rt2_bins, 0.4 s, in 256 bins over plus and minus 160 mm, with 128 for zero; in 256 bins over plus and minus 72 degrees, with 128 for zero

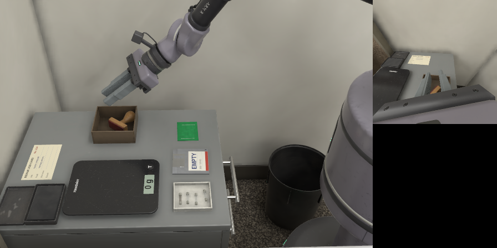R 682 296 120, 47 65 -59, 86 -49 14, 24. Camera -54 767 757, 52 -55 -66, -72 -69 0

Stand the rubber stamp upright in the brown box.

0 127 129 123 96 114 171 186
